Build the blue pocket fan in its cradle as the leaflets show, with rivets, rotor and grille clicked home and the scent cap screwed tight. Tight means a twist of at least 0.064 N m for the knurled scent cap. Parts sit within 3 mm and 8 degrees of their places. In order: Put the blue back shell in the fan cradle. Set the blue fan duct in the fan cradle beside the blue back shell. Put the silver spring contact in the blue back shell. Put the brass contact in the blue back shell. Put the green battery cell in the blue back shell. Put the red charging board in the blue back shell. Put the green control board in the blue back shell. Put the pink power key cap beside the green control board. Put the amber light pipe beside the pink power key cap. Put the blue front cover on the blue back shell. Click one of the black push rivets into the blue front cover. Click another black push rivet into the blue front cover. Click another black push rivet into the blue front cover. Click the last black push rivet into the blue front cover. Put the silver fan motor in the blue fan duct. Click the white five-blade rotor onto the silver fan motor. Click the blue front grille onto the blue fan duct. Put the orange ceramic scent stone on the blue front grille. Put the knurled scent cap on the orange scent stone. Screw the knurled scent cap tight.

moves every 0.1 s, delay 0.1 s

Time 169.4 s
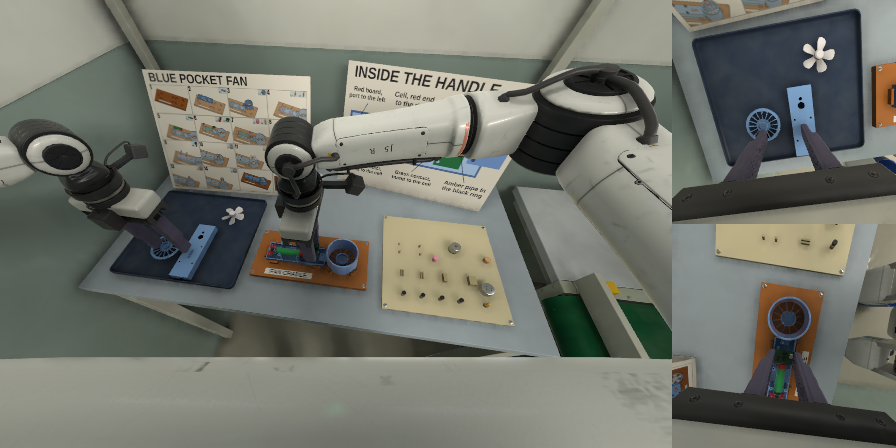C555 R485613310500600500487500401033e558533304 L403615313500600500599500485062e365530251 E500555

R500501500
hold
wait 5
R500503500
R500507500
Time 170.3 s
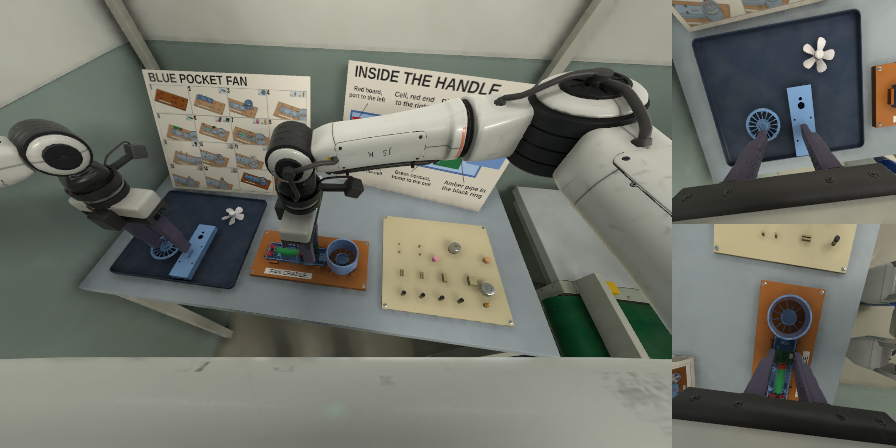C555 R485614310500600500487500401033e558533304 L403615313500600500599500485062e365530251 E500555

R499509500
R499509500
R500508501
R501506501
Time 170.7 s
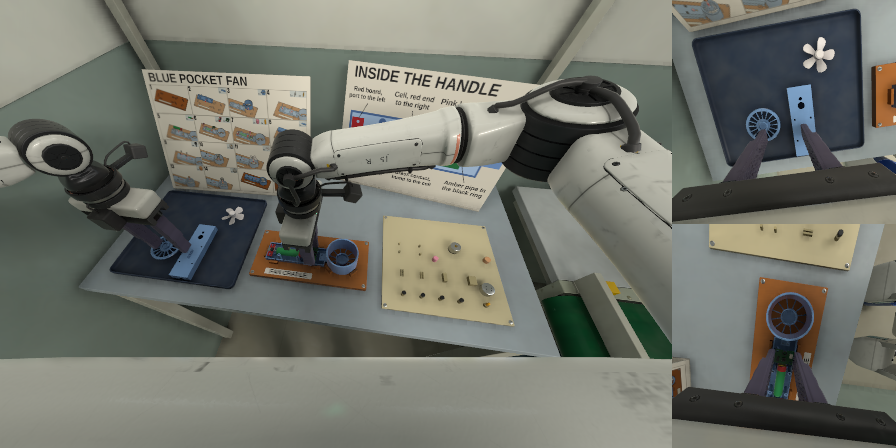C555 R484617310500600500487500401033e558535304 L403615313500600500599500485062e365530251 E500555

hold
R500501500
hold
hold
R500500500500500500510
R500500500500500500508
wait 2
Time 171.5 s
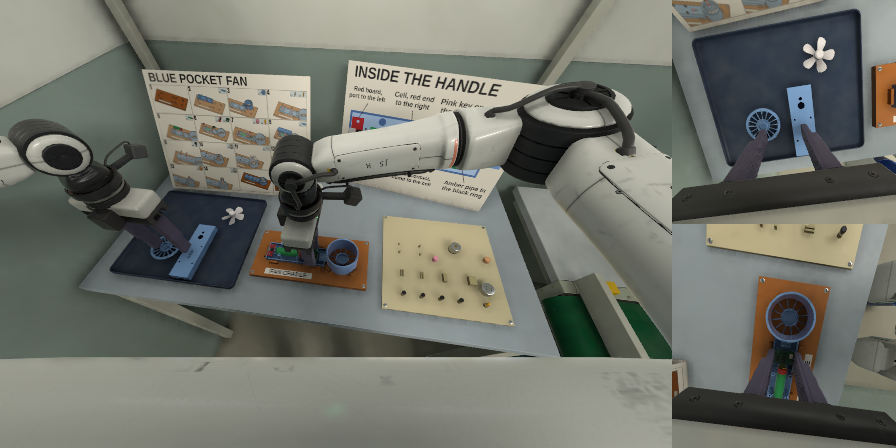C555 R485619310500600500487500401033e558536304 L403615313500600500599500485062e365530251 E500555

hold
hold
R500498500
R500493500
R502485500
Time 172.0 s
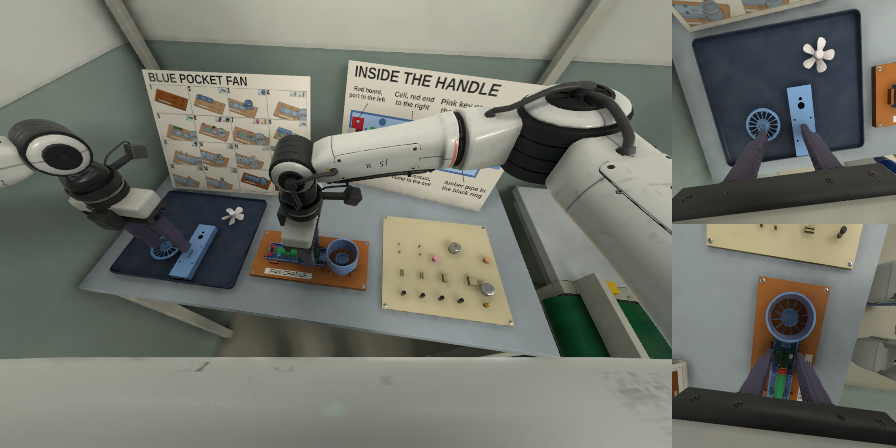C555 R485618310500600500487500401041e558536304 L403615313500600500599500485062e365530251 E500555

R507478500
R518475500
R534478500e535482497
R548484499
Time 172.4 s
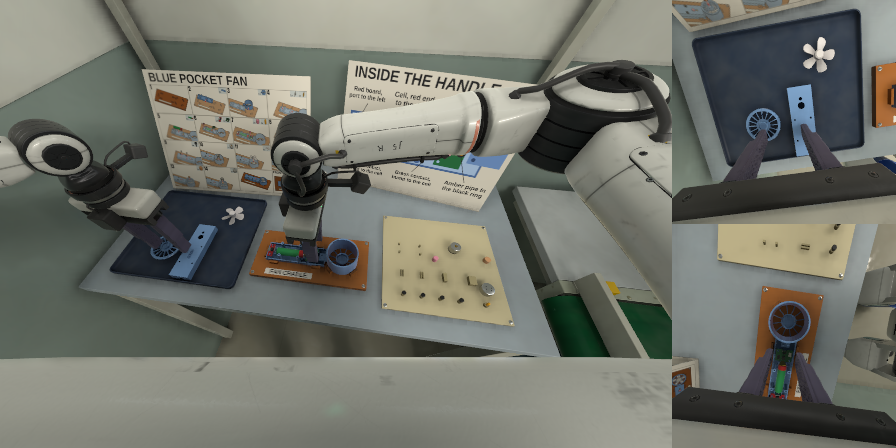C555 R489610310500600500487500401041e563531304 L403615313500600500599500485062e365530251 E500555

R556490499
R560496499
R562500499
R562504499
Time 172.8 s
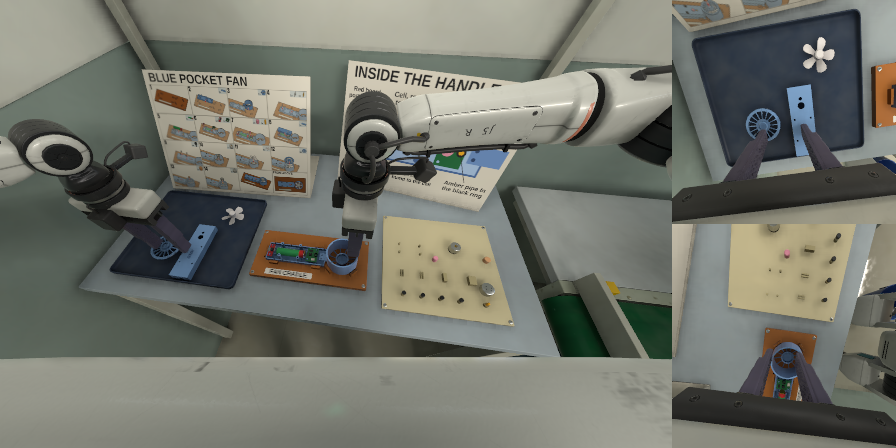C555 R512605310499600501487501401041e586527299 L403615313500600500599500485062e365530251 E500555

R561507499
R559510499
R557512499e541503465
R550514498
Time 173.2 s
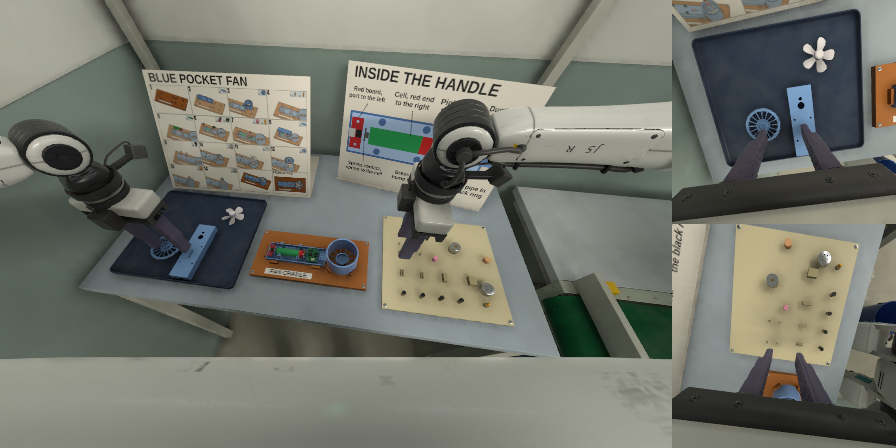C555 R539607310499600501487500401041e609529285 L403615313500600500599500485062e365530251 E500555

R539514499
R527514499
R515512500
R506508500
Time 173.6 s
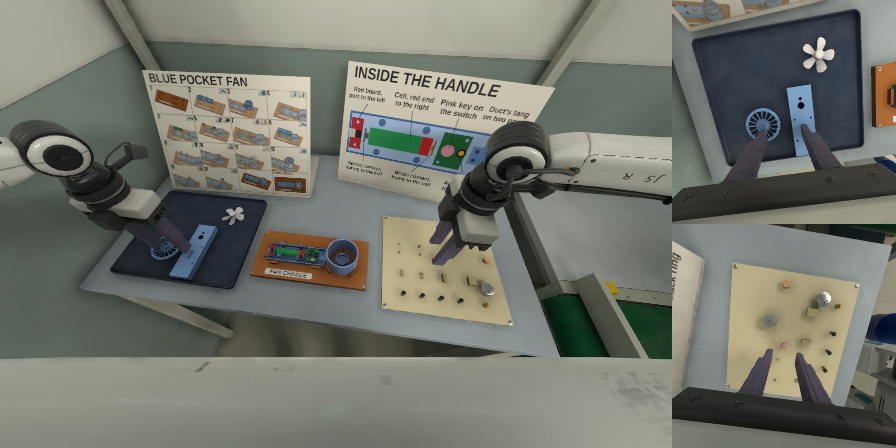C555 R556614309499600500487500401041e621531273 L403615313500600500599500485062e365530251 E500555

hold
hold
R500500501
hold
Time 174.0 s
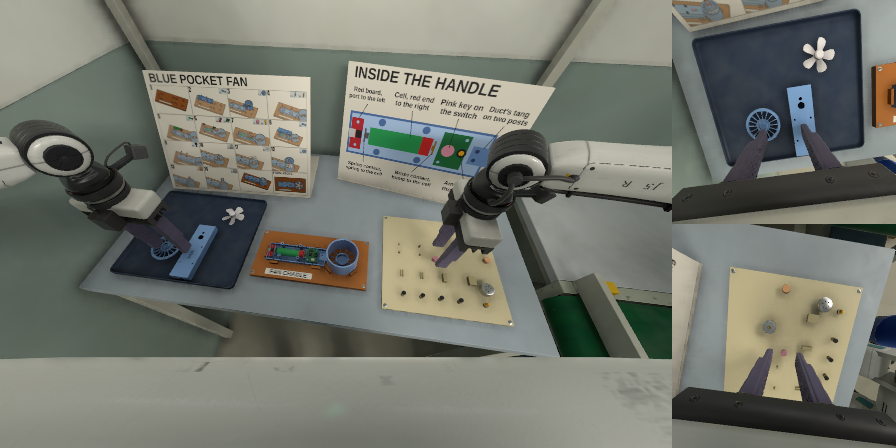C555 R558616309500600500487500401041e622532273 L403615313500600500599500485062e365530251 E500555

R500500500500500500482
hold
hold
hold
hold
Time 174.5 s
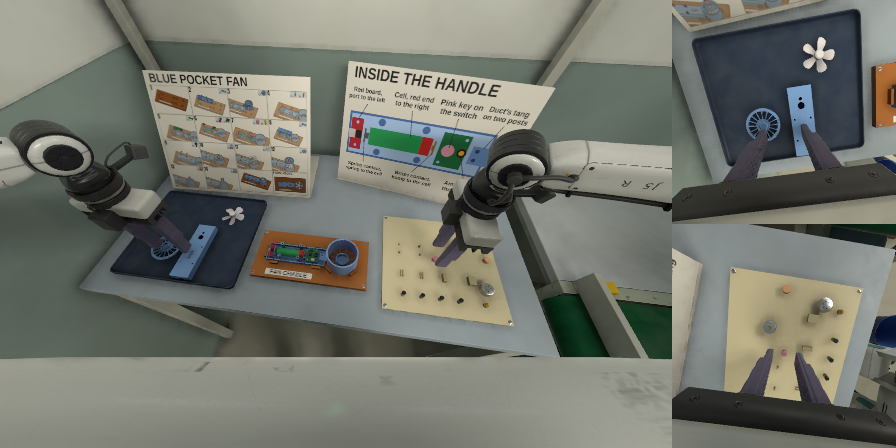C555 R558616309500600500487500401029e622532273 L403615313500600500599500485062e365530251 E500555

hold
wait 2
R499506500
R499513500
R500514500
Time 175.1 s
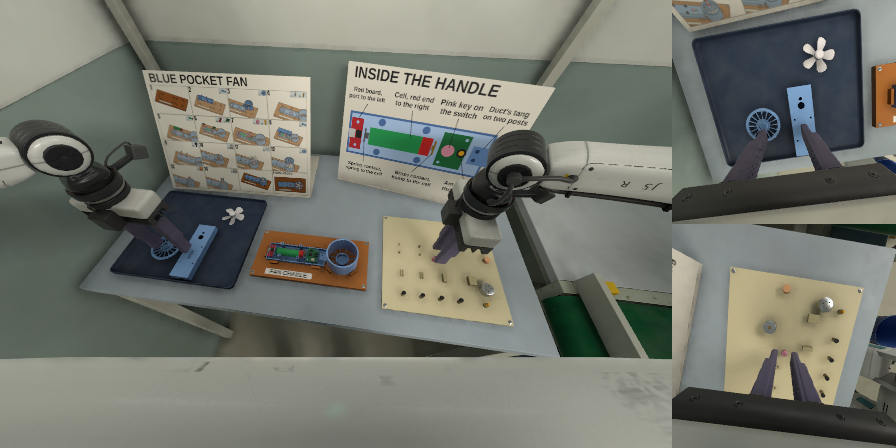C555 R558617309500600500487500401023e621533273 L403615313500600500599500485062e365530251 E500555

R500512500
R500507500
hold
hold
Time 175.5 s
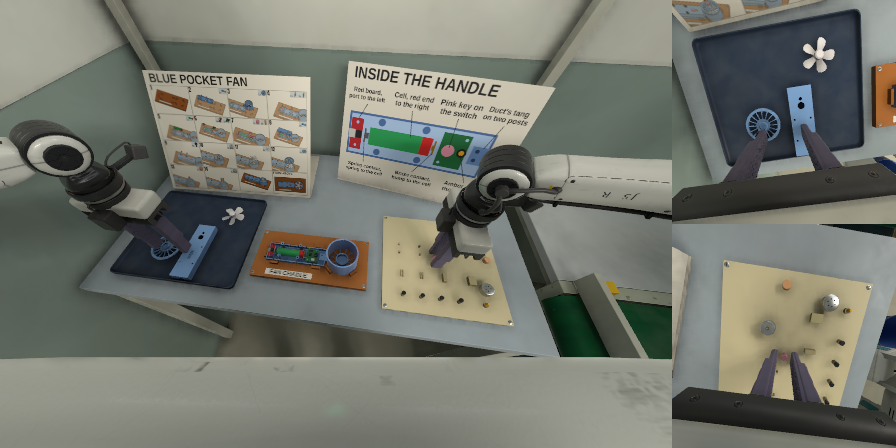C555 R558622309500600500487500401023e621535274 L403615313500600500599500485062e365530251 E500555

hold
R500500500500500500484
hold
hold
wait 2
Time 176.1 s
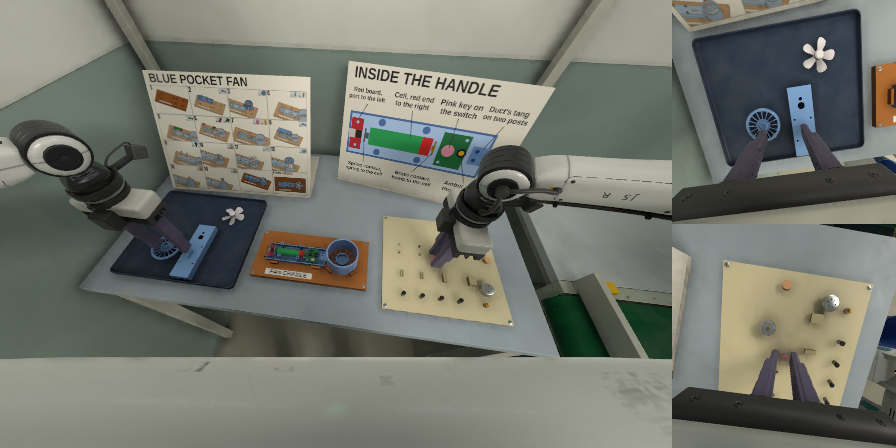C555 R558622309500600500487500401011e621535274 L403615313500600500599500485062e365530251 E500555

hold
R500498500500500500496
R500494500
R497490500
R491486500
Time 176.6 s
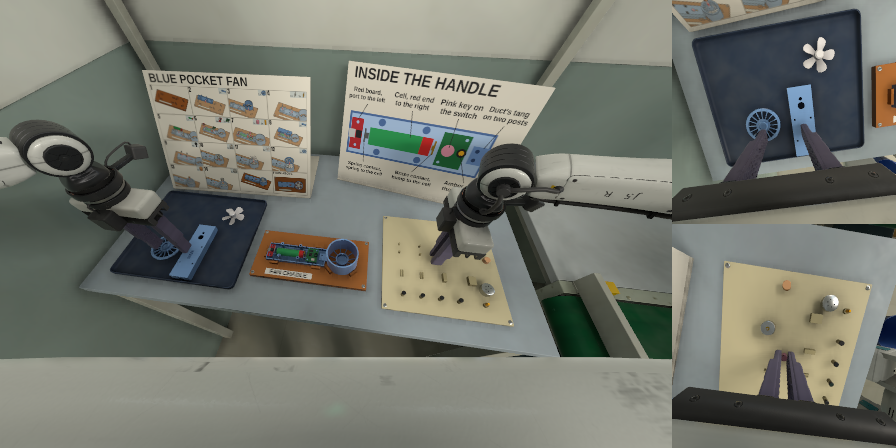C555 R558621309500600500487500401010e621534273 L403615313500600500599500485062e365530251 E500555

R480483500
R468482501e480489523
R458483501
R450483501
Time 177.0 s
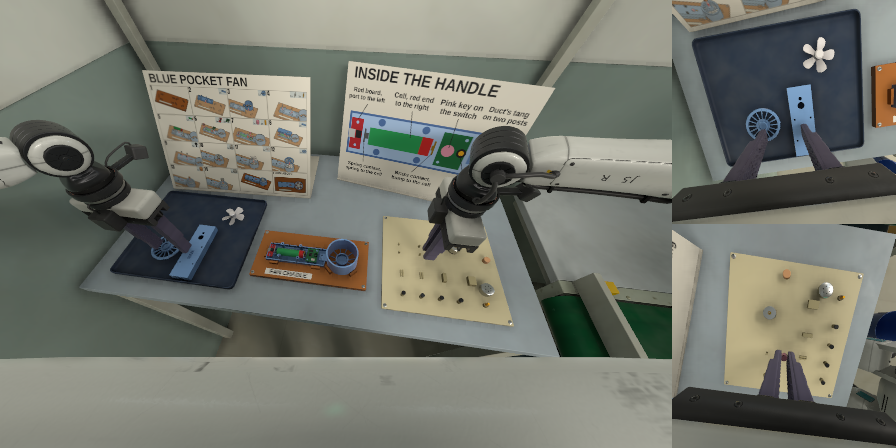C555 R549614309500600500487500401010e616532279 L403615313500600500599500485062e365530251 E500555

R444485501
R440487501
R439490501e447495529
R439492501e445496524
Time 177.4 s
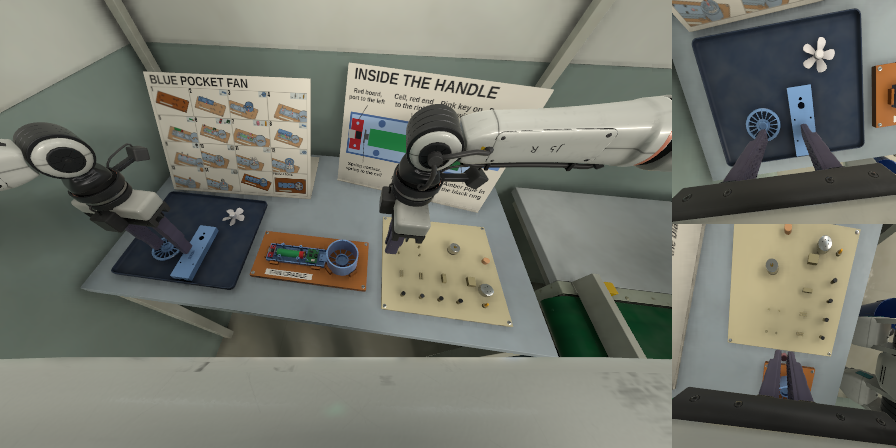C555 R525608310501600500487500401010e597529294 L403616313500600500599500485062e365530251 E500555

R440496502e444499519
R442500501e445502514
R448506501e450506509
R457512501e459509505
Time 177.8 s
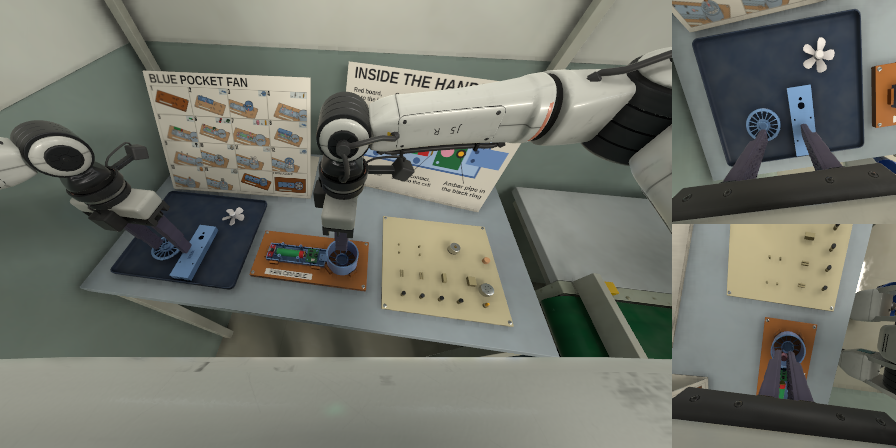C555 R499605310501600499487500401010e572528303 L403615313500600500599500485062e365530251 E500555

R470515501e471510502 Le500502500
R483515501e484509501
R492512501e493507500 Le500502499
R497507501
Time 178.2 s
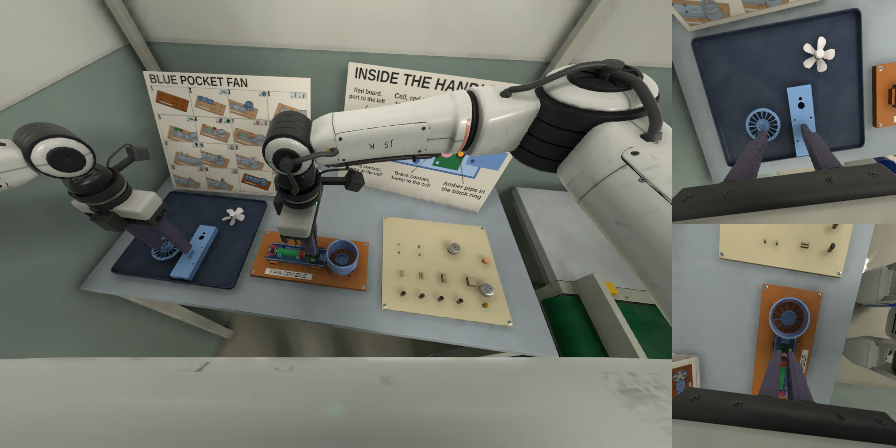C556 R485612310501600500487500401010e558533304 L403616313500600500599500485062e365531251 E500555

hold
R500500501
hold
hold
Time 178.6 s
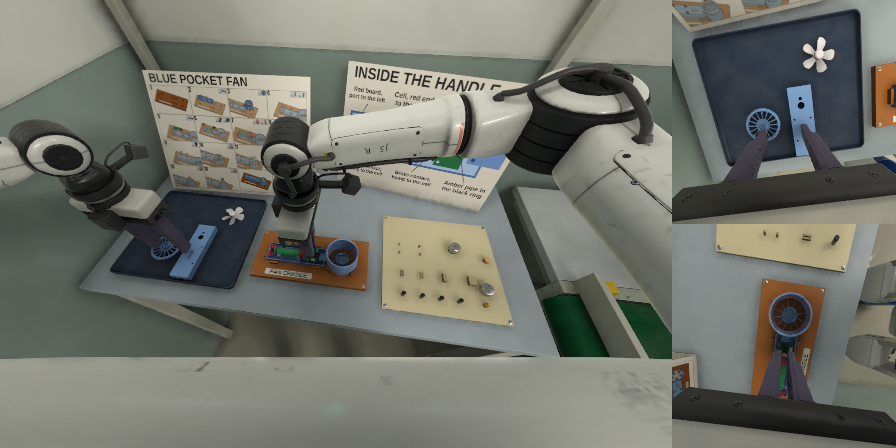C555 R484613310500600500487500401010e557532304 L403615313500600500599500485062e365530251 E500555

hold
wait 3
R500504499
R500507499
R500508500
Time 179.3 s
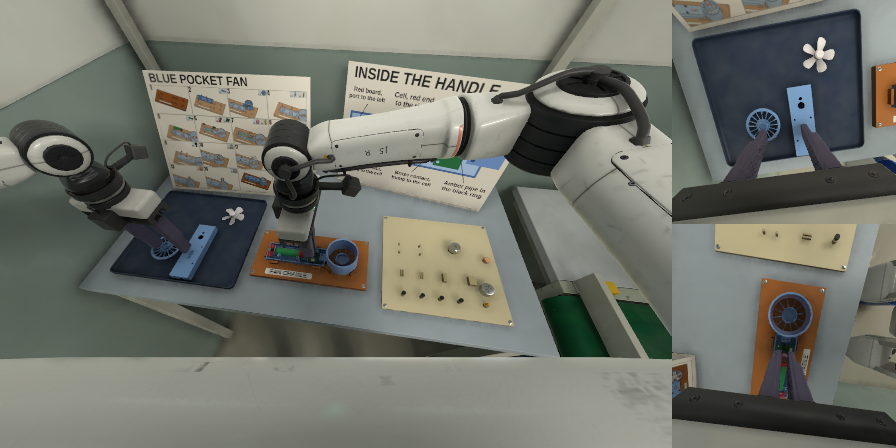C555 R484614310500600500487500401010e557533304 L403615313500600500599500485062e365530251 E500555

R500507500
hold
hold
R500500500
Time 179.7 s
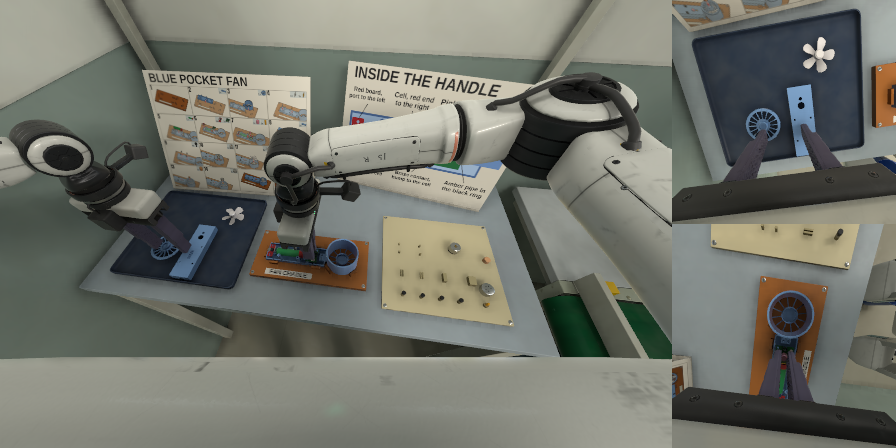C555 R484616310500600500487500401010e557534304 L403615313500600500599500485062e365530251 E500555

hold
R500500500500501500510
R500500500500501500509
hold
hold
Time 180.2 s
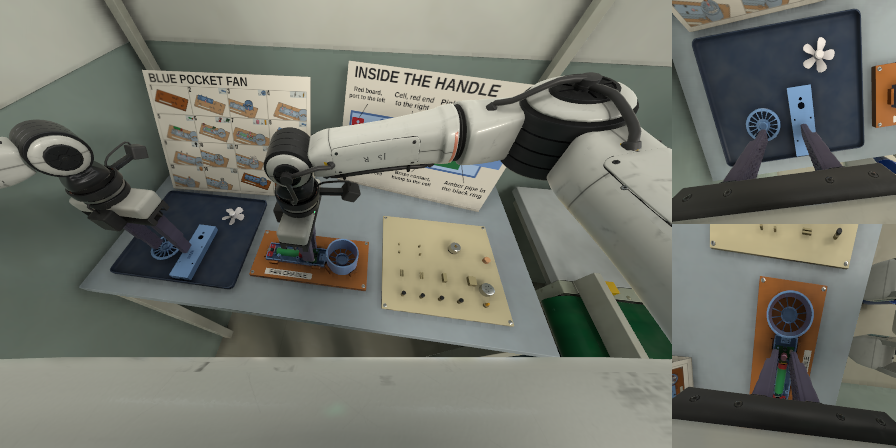C555 R484616310500600500486500401020e557534304 L403615313500600500599500485062e365530251 E500555

hold
R500496500
R502491499
R509485497500502500500
R518481495500504500500
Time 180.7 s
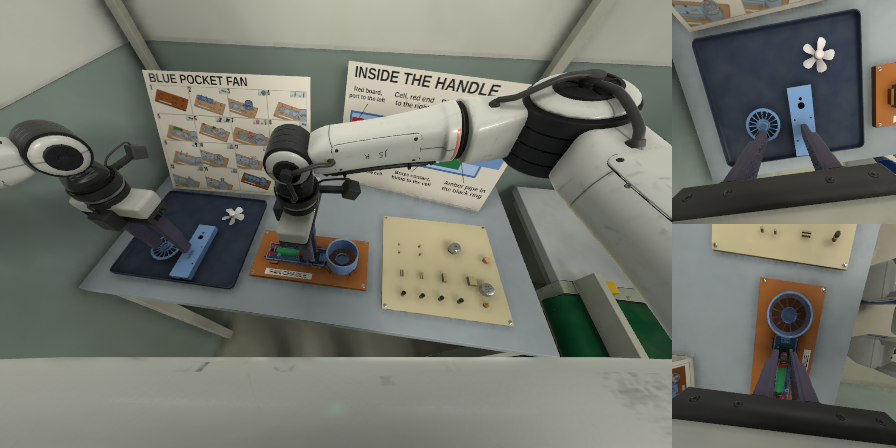C555 R484614310500600500486500401019e558533304 L403615313500600500599500485062e365530251 E500555

R531482491500507500500
R544485487499510500500
R553489484499512500500
R559494481499514499500
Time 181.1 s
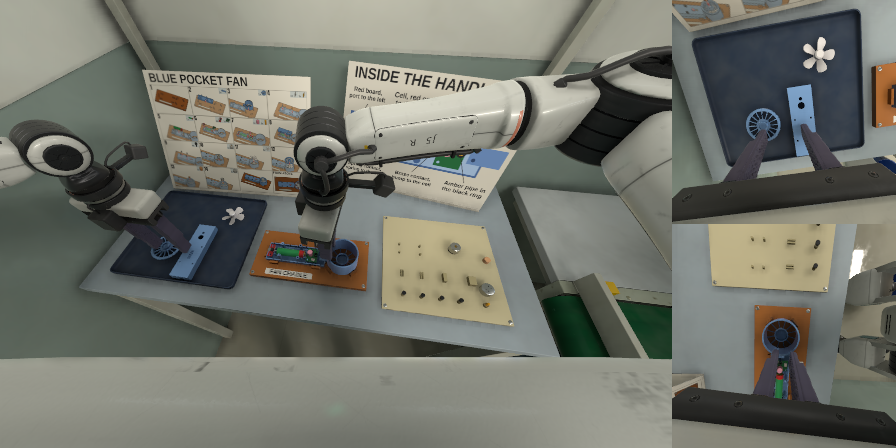C555 R497607306500600500476500403019e572528303 L403615313500600500599500485062e365530251 E500555

R562498480500515499500
R563501480499515499500e561496471
R564503481499515499500
R564504481499515499500
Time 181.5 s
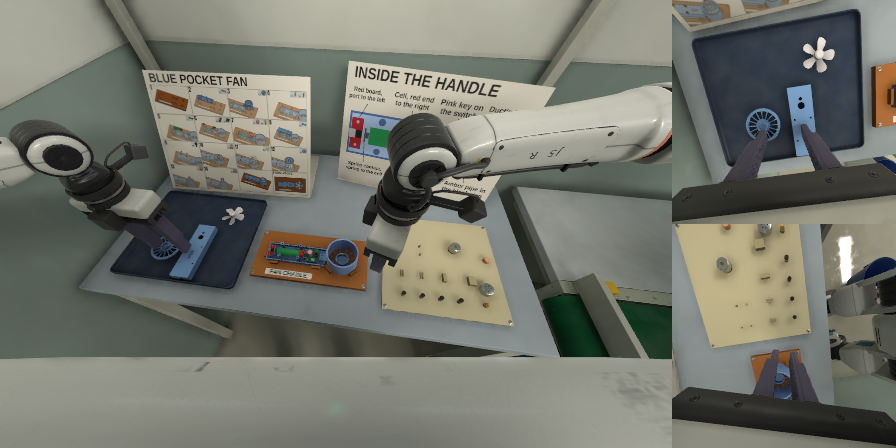C555 R524605298499600500455500411019e598526293 L403615313500600500599500485062e365530251 E500555

R564506480499515499500
R563508480499514499500
R561510480499514499500
R559511482500514499500
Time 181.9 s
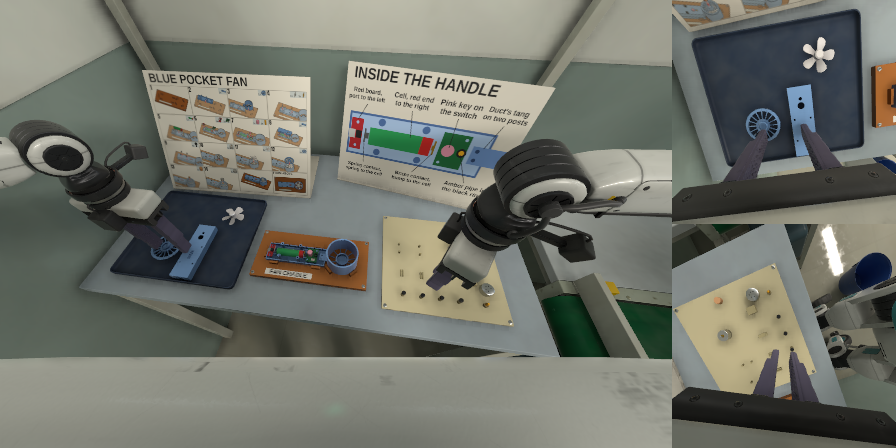C555 R552607290499600500436500423019e624529269 L403615313500600500599500485062e365530251 E500555

R552511484500512499500
R543511487499510499500
R531511491499507499500
R520510494500504499500
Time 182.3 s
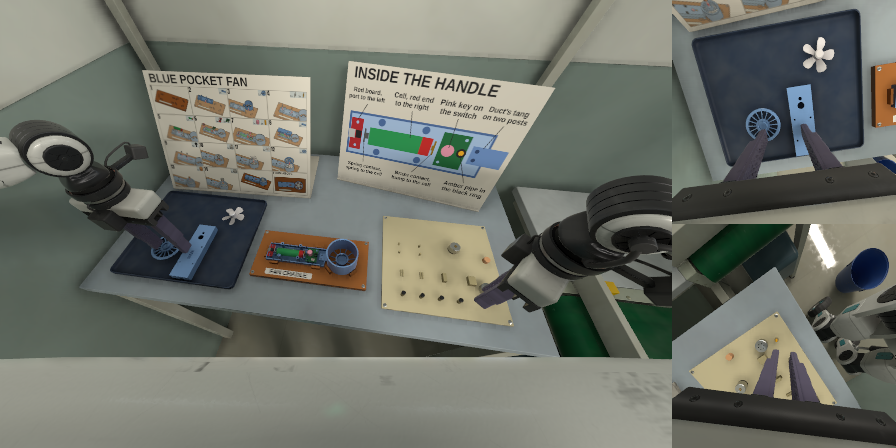C555 R574612283499600500423499436019e636534240 L403615313500600500599500485062e365530251 E500555

R510506497500502499500
R505503499
hold
hold
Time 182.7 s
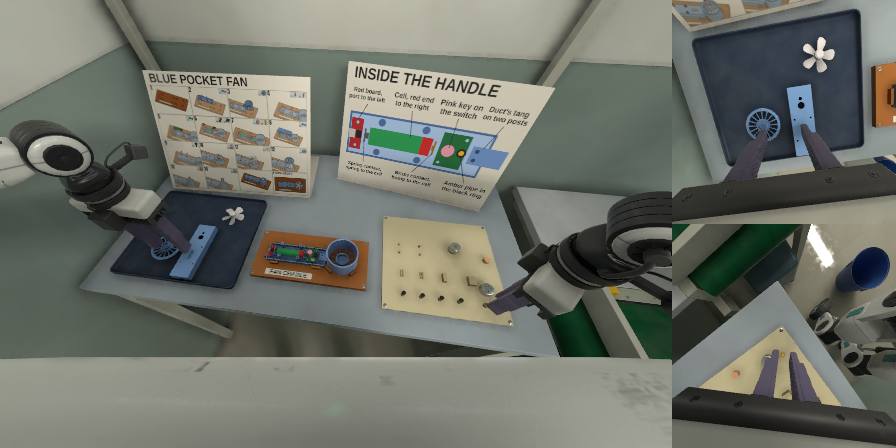C555 R580615281500600500421500439019e637535233 L403615313500600500599500485062e365530251 E500555

hold
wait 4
R499503500500503500500
R499506500500506500500
R500508500500509500500
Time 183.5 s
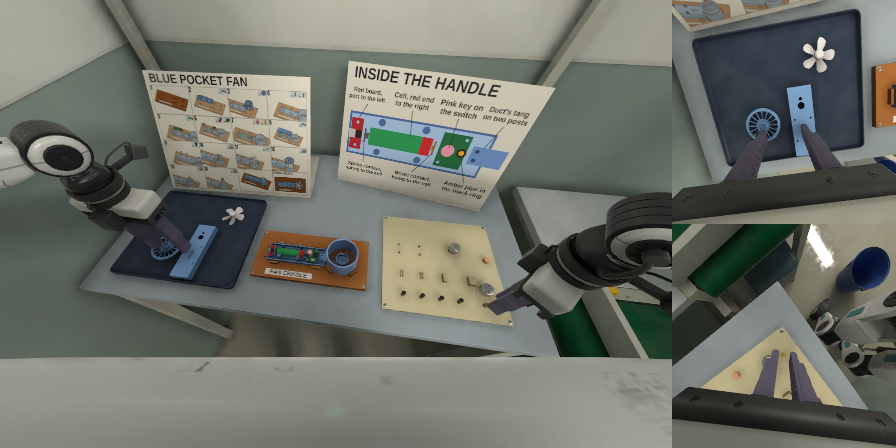C555 R580615281500600500420500441019e637535234 L403615313500600500599500485062e365530251 E500555

R499509499500509500500
R499510499500506500500
R500510500
R500506500
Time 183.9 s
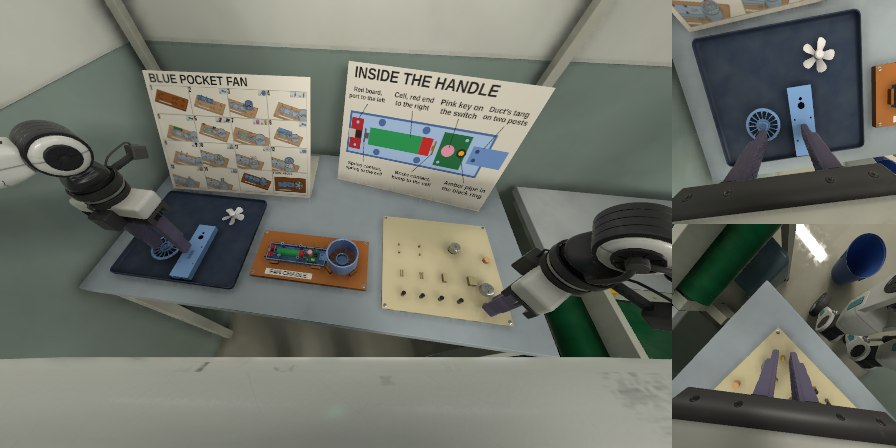C555 R580619281500600500413500450019e636535235 L403615313500600500599500485062e365530251 E500555

hold
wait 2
R500500500500500500480
hold
hold
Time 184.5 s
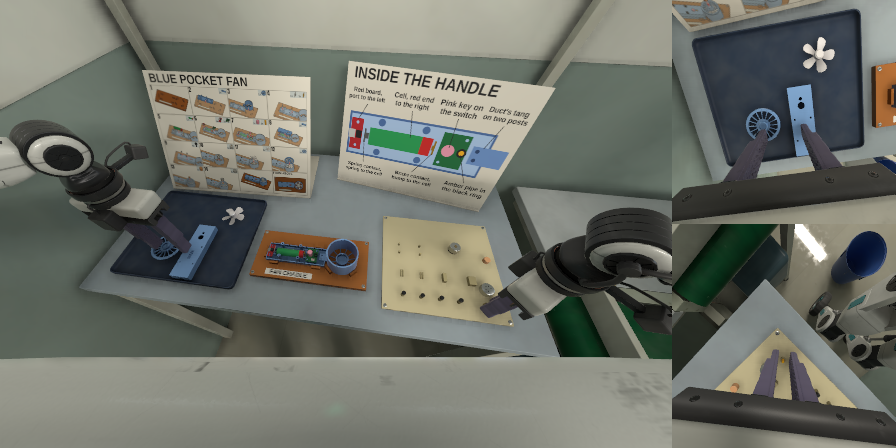C555 R580621281500600500413500451019e636535235 L403615313500600500599500485062e365530251 E500555

hold
hold
hold
R500498500
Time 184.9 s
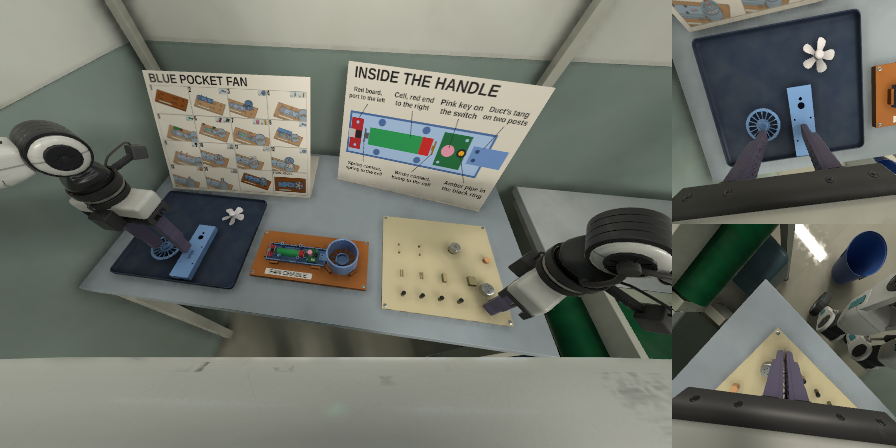C555 R580621281500600500413500451003e636535235 L403615313500600500599500485062e365530251 E500555

R500494500
R496489501500499500500
R490485503500497500500
R481484506500494500500
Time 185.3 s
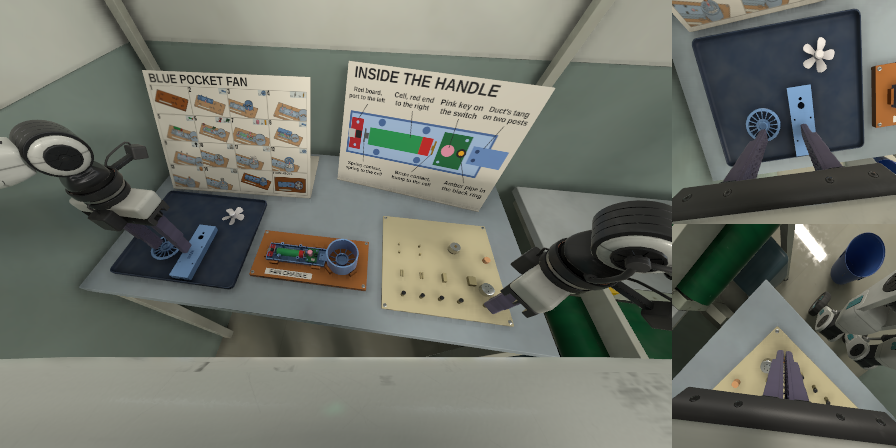C555 R578618281500600500414500450003e636535235 L403615313500600500599500485062e365530251 E500555

R469484510500491500500e492491542 Le501500500
R458483514500488500500
R449484518500485500500
R442486519500483500500e463487572
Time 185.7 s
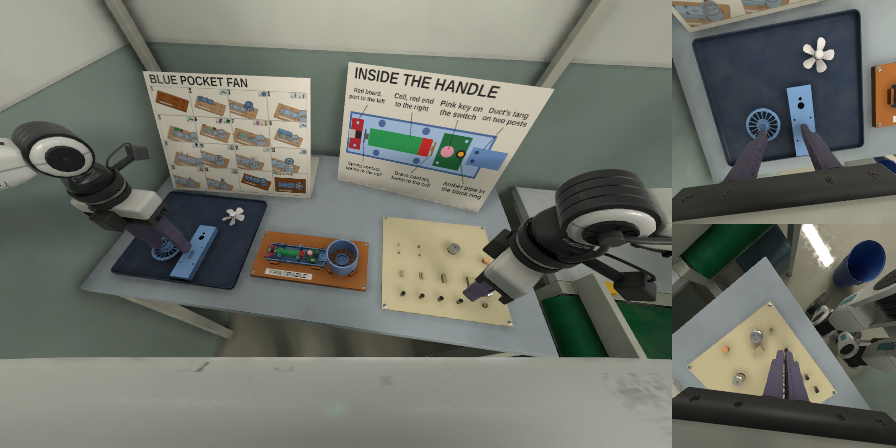C555 R563611286501600500423500437003e632532253 L403615313500600500599500485062e365531251 E500555

R439487519500483501500e456486566
R438489519500482501500e450488558
R437491520500482501500
R436493521500482501500
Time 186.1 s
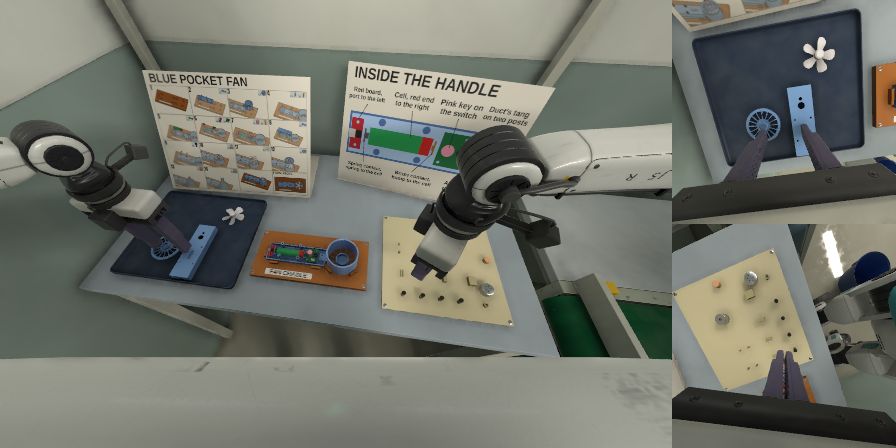C555 R536605295501600500442500418003e612526283 L403615313500600500599500485062e365530251 E500555

R436495520500481501500
R438498520501482502500
R440502520501483502500
R446507518501484501500
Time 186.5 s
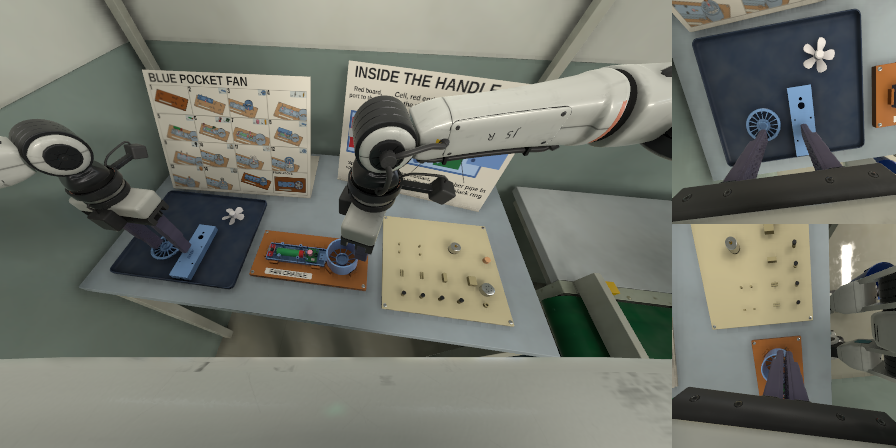C555 R509603303501600499467500406003e585525299 L403615313500600500599500485062e365530251 E500555

R455512515501486501500
R467515511501490501500
R481515508500494501500e482505502
R491512505500497501500e490505501
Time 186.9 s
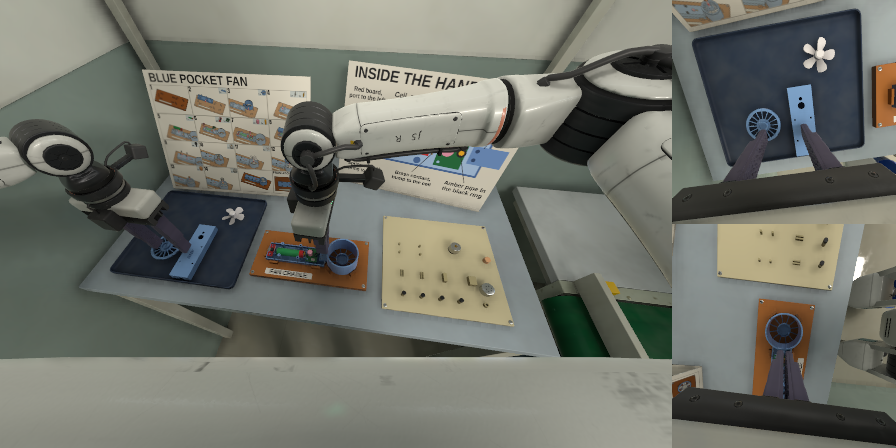C555 R491608308501600499485500401003e565529304 L403615313500600500599500485062e365530251 E500555

R496507502
R499504501
hold
hold
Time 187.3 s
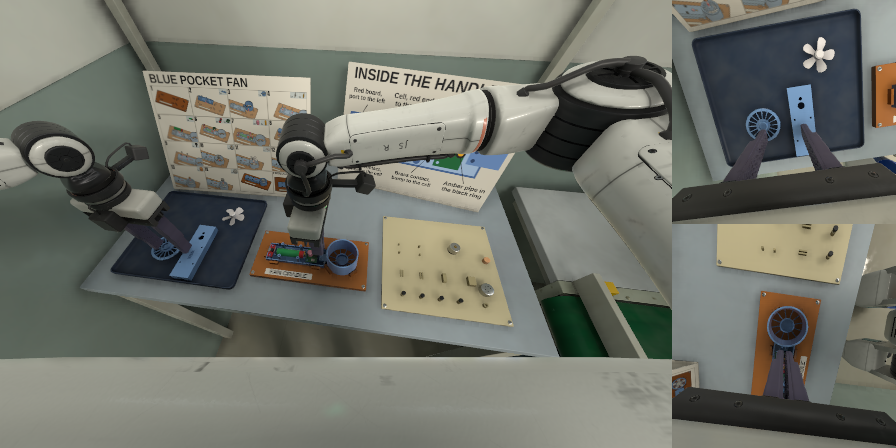C555 R489611309500600500486500401003e562531304 L403615313500600500599500485062e365531251 E500555

hold
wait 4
R500503500
R500507500
R500510500
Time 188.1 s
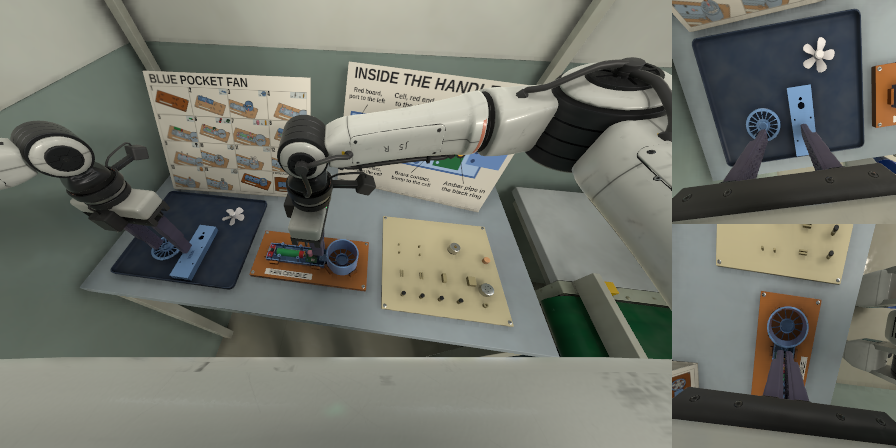C555 R489612310500600499486500401003e563531304 L403615313500600500599500485062e365531251 E500555

R500511500
R500509500
R500506500
R500503500
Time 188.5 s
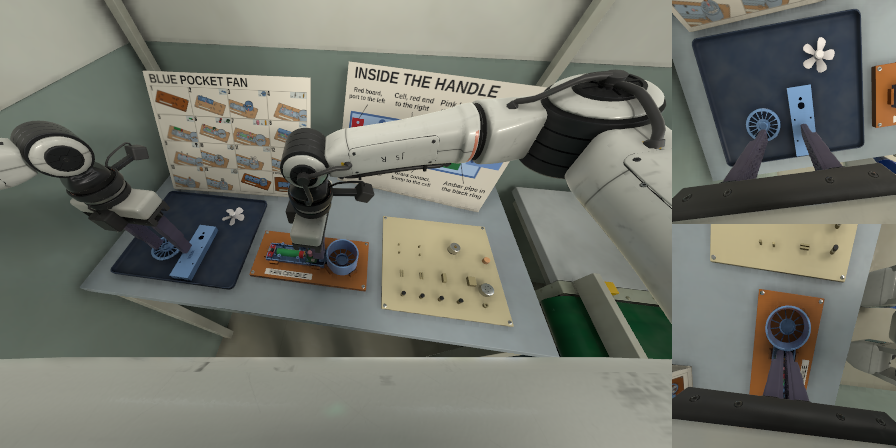C555 R489616309500600500486500401003e562534304 L403615313500600500599500485062e365531251 E500555

hold
hold
R500500500500500500511 L504498500
R500499500 L509496501
R500495500 L517497502
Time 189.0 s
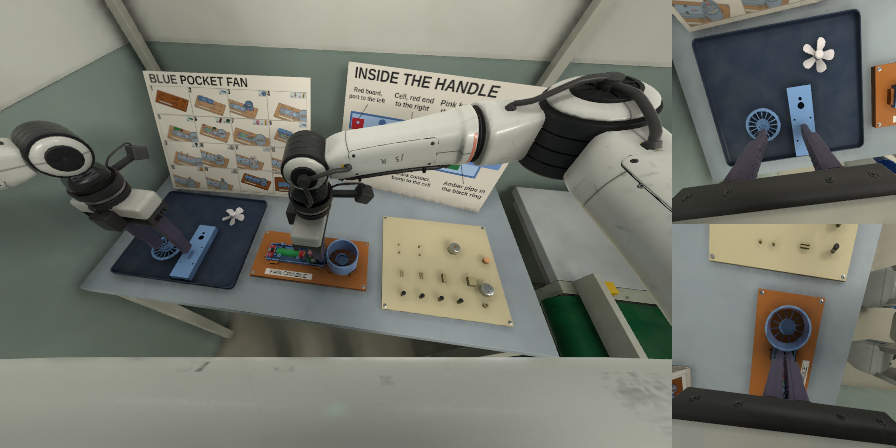C555 R489617310500600500486500401003e562534304 L404615313500600500599500485062e365531251 E500555

R501488500 L522499502
R506478498 L519502502
R513471494 L512503501
R525474488 L506503500
